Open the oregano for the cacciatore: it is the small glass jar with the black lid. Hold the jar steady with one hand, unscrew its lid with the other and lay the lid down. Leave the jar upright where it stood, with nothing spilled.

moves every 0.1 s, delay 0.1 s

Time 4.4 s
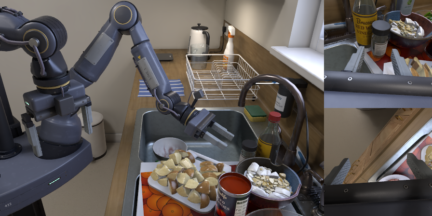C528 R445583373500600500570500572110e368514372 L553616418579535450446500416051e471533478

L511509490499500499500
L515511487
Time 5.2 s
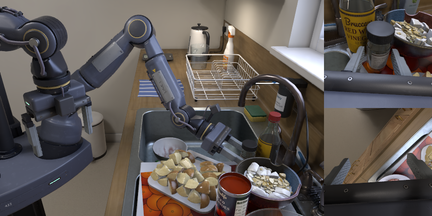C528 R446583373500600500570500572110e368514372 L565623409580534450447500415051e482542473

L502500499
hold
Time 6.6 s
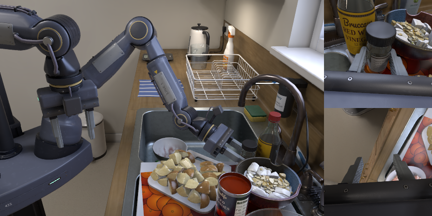C528 R453583373500600500590500544058e374515375 L566624409580534450447500415041e483543472

R512499501500519500500 L489479506
R511498501500519499500 L485470507500501500500
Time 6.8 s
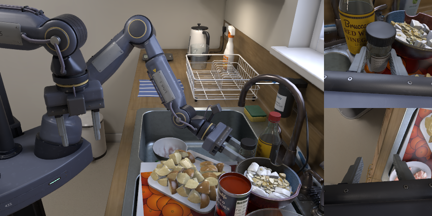C528 R456583373500600500595500532058e377516376 L565622409580534450447500415041e481541472

R512498500500519499500 L483464507e473477512
R512498501500519500500 L477465501500504500500
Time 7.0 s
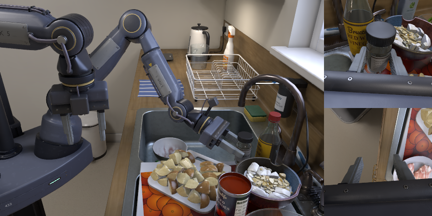C528 R458582374500600500598500518058e380517378 L562616411580533449446500416041e476536473

R512499501500519500500 L470469493500508500500
R512499500500518499500 L462479483500512500500
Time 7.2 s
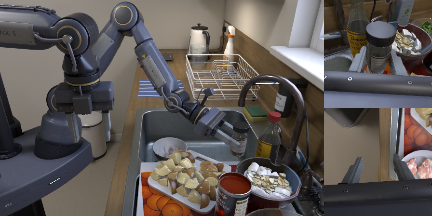C528 R461582374500600500600500504058e383519379 L557608411578534448445500417041e470531476

R512499500500518499500 L454486476500516500500
R512498501500518500500 L449492471500518500500
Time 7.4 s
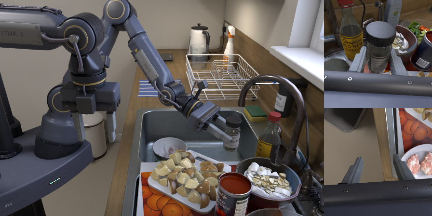C528 R465582374500600500599500487058e387521381 L547603407572534439436500423041e463527479

R512498501500519500500 L447494469500519500500
R513498501500519500500 L446495468500520500500
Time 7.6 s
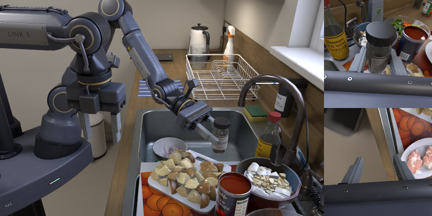C528 R467582374500600500597500477058e389521381 L540602402566534433429500430041e461526479

R512499501500518500500 L448497469500519500500
R514500500500519500500 L446500469499519500500e500501503
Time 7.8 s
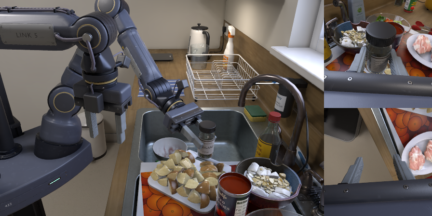C528 R471581374500600500592500460058e394524383 L526601394553534422417500444041e458524480

R516502499500519500500 L447502470499519500500
R521505499500519499500 L446504470500520500500
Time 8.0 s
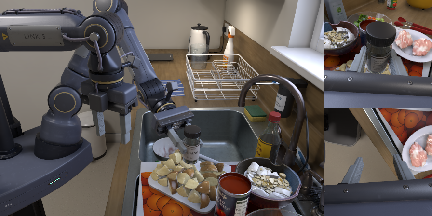C528 R473581374500600500587500451058e395525384 L518601389545534417412500452041e458524480

R523508499499518499500 L447504470500519500500
R521511498500518500500 L451504473500517500500
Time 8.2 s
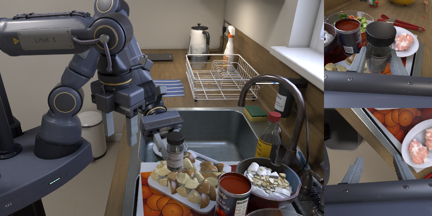C528 R478583374500600500579500439058e400529384 L506602383532534412406500466041e459525480

R517515498500519500500 L456503477500516499500
R510517498500517499500 L468502483500512500500
